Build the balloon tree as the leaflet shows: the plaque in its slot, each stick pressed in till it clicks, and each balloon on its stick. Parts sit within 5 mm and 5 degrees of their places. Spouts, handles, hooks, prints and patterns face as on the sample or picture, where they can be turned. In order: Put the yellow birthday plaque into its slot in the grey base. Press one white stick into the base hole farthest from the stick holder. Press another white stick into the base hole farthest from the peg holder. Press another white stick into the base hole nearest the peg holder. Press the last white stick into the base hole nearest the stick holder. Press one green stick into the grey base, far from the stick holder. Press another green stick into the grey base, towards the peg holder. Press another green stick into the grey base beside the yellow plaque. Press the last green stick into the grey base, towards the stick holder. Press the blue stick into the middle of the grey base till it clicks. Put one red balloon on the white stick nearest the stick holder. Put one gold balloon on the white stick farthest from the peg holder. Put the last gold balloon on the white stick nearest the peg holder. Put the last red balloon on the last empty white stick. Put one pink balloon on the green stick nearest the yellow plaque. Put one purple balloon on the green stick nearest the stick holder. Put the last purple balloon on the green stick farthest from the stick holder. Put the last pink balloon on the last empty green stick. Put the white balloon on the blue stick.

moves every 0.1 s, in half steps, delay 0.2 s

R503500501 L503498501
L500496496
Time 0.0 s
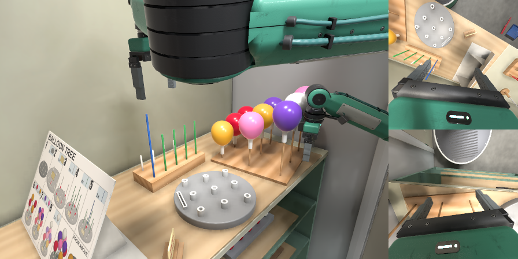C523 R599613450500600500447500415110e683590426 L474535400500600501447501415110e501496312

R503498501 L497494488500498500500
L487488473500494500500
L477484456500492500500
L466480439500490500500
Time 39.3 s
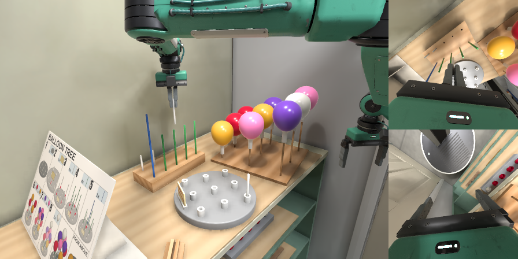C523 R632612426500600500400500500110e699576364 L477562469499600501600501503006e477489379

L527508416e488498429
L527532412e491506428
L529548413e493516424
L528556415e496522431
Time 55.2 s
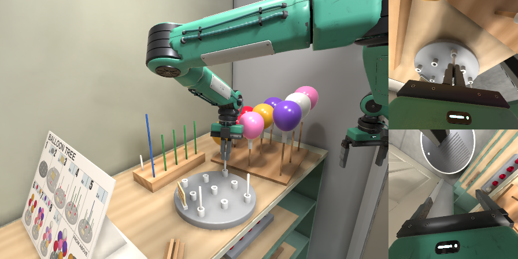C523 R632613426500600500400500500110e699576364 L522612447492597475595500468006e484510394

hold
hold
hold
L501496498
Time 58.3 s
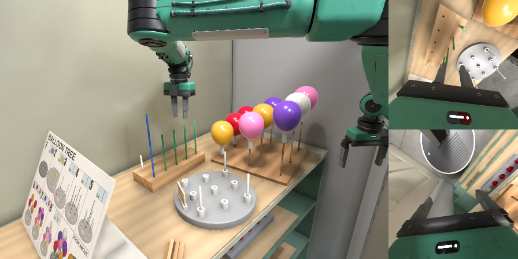C523 R632613426500600500400500500110e699576364 L477576468499600492586497449033e478493384

L406506479514518492500
L415516472513518494500
L428532468513516494500
L443550470514516492500
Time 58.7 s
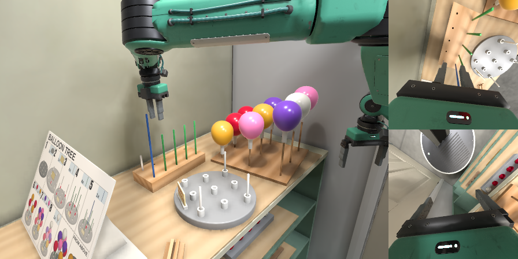C523 R632612426500600500400500500110e699576364 L455578465505600502579497438033e476497377

L458568473513516494500
L471578479513516494500
L483576486510514494500
L492564491506510497500
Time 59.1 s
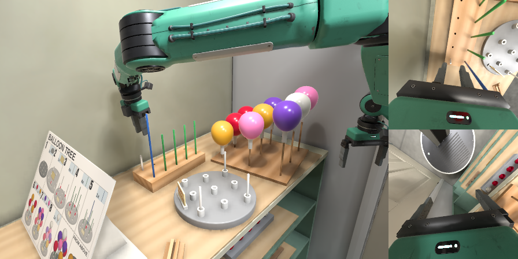C523 R632612426500600500400500500110e699576364 L444595459513598511569499428033e477507374

L498546496505506499500
L499526497
L502512497503502499500
hold
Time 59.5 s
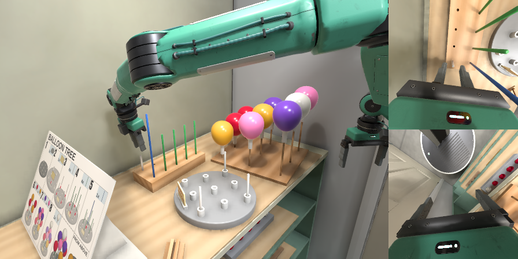C523 R632612426500600500400500500110e699576364 L442604458515598514567500425033e478514376

L503500499
hold
L503498499
hold
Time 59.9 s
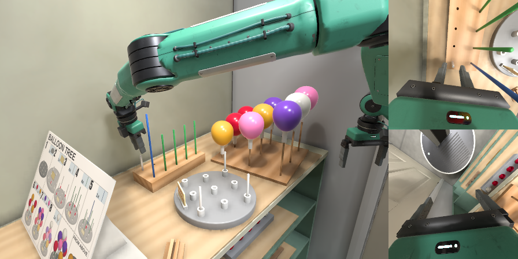C523 R632612426500600500400500500110e699576364 L442605458516598515566501425033e478514376

hold
L504504498
L504512498
L503526499
L503536499
L504540500
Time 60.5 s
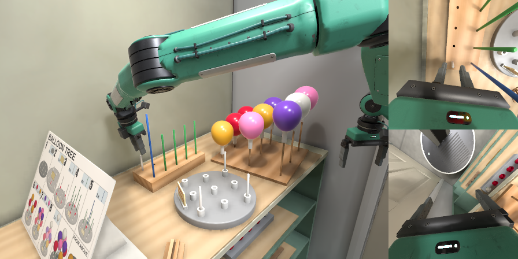C523 R632612426500600500400500500110e699576364 L442607458516598515566501425033e479516377

L503538499
L503526499
L504514498
L503504499
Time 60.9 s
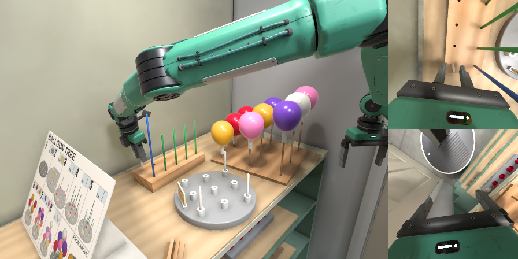C523 R632612426500600500400500500110e699576364 L442616458516598515566500425033e482522381

hold
hold
L503496499499500502467
hold
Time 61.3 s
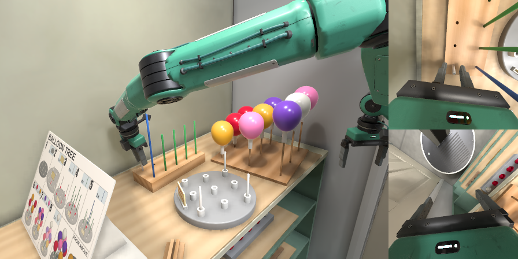C523 R632612426500600500400500500110e699576364 L442618458516598515566501425033e482522381

hold
hold
hold
hold
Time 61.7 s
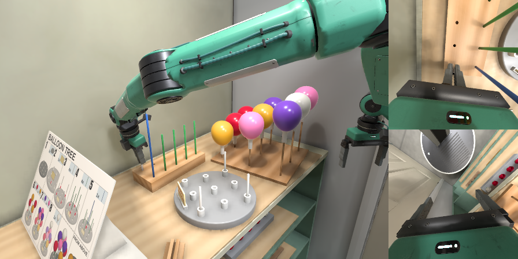C523 R632612426500600500400500500110e699576364 L442618458515598514566501425006e482522381

hold
hold
hold
hold
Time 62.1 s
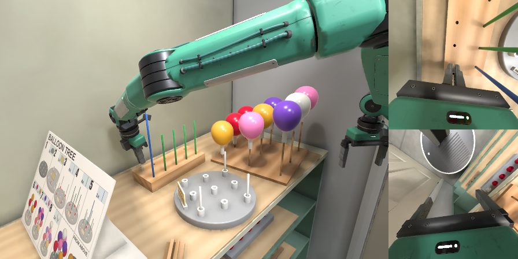C523 R632612426500600500400500500110e699576364 L442618458515598514566501425006e482522381

hold
hold
L504490500
L504480500
L503466499
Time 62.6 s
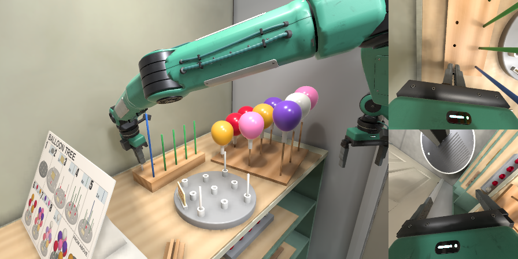C523 R632612426500600500400500500110e699576364 L442617458515598514566501425006e482522381

L501452498
L496436495
L490422494
L480414491e485456487
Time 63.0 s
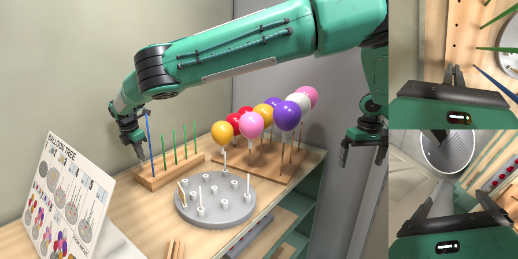C523 R632612426500600500400500500110e699576364 L442609458515598514566501425006e479516377

L476416486499500497500
L476428473
L484444456
L497466436
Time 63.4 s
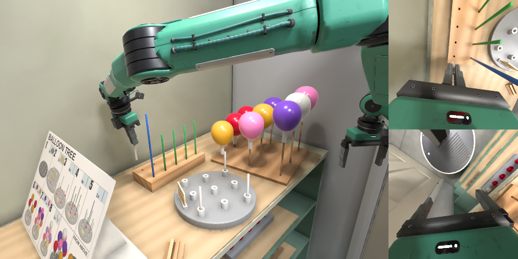C523 R632613426500600500400500500110e699576364 L437592455516598514566500425006e476507372

L511486421
L528506410
L545520409
L560526419
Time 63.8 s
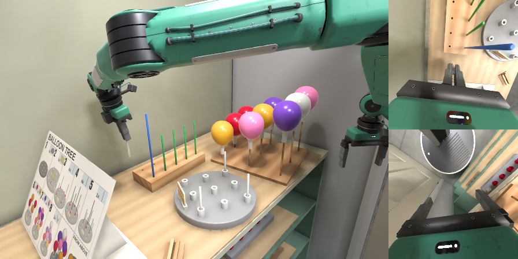C523 R632612426500600500400500500110e699576364 L437586441515598514566500425006e474503354

L573528436
L584530458
L593528479e504494468
L597528503
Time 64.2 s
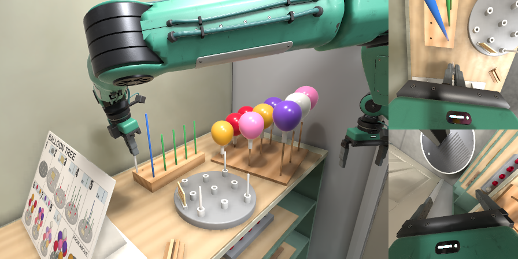C523 R632612426500600500400500500110e699576364 L450593424515598514566500425006e475502336

L598524522
L593524535500500500500
L584524539
L569520537
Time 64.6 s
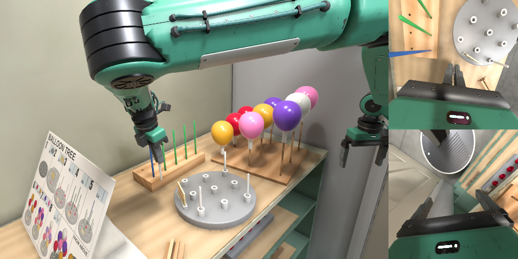C523 R632612426500600500400500500110e699576364 L473600427516598514566500425006e475503337

L549516531
L531512518
L517508507
L508502502
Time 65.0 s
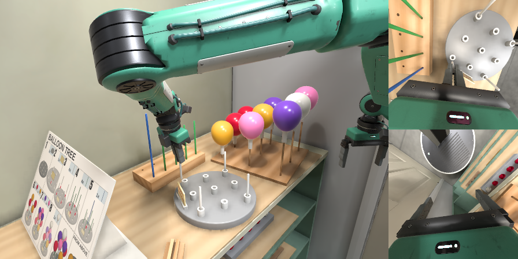C523 R632613426500600500400500500110e699576364 L484604434516598514566500425006e475506344

hold
L502498501
hold
hold
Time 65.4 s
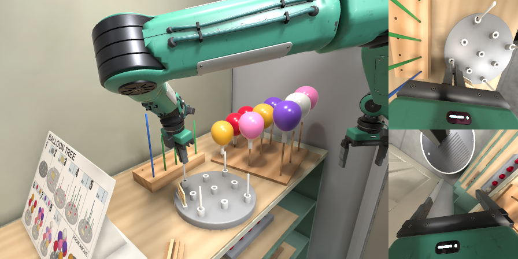C523 R632612426500600500400500500110e699576364 L485605434516598514566500425006e475507345

hold
L503500499
L502504501e499496511
L501506503499500502500e498496515
L500506504e500506507
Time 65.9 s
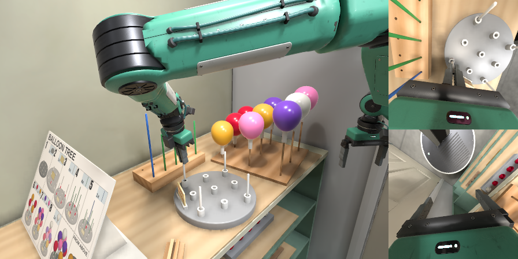C523 R632612426500600500400500500110e699576364 L485606434516598514566500425006e475506346

L502510501e500508507
L503510499
L503508499
L503510499
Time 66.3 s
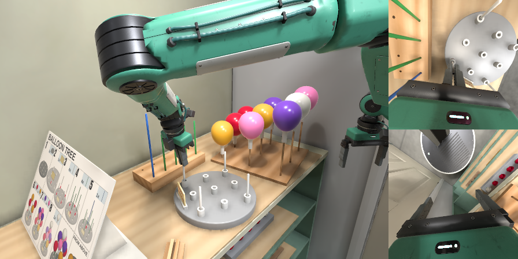C523 R632612426500600500400500500110e699576364 L485608435515598513566500425006e475507347

L503510499
L503510499
L503510499
L501510498
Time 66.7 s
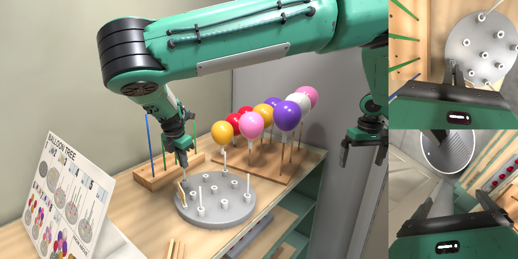C523 R632612426500600500400500500110e699576364 L485611435515598513566500425006e475508348

L501512498
L503514499
L502516501
L503518499
